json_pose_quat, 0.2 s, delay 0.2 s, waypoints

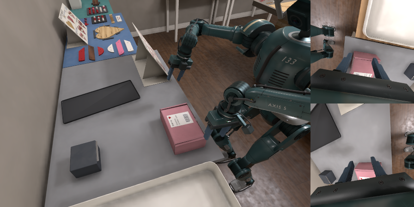R 479 -214 174, 34 0 -94, -94 -2 -34, 50. L 452 176 182, 14 -2 -99, 99 2 14, 60. Base. Camera 742 499 756, -15 -69 -71, -96 26 -5
{"right": {"position": [0.479, -0.214, 0.174], "rotation": [0.120, -0.702, 0.691, -0.121], "gripper": 0.050}, "left": {"position": [0.452, 0.176, 0.182], "rotation": [0.057, 0.699, 0.712, 0.045], "gripper": 0.060}, "base": [0.000, 0.000, 0.000]}

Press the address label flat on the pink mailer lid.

{"right": {"position": [0.478, -0.214, 0.175], "rotation": [0.120, -0.702, 0.692, -0.120], "gripper": 0.051}, "left": {"position": [0.449, 0.203, 0.191], "rotation": [0.058, 0.695, 0.716, 0.046]}}
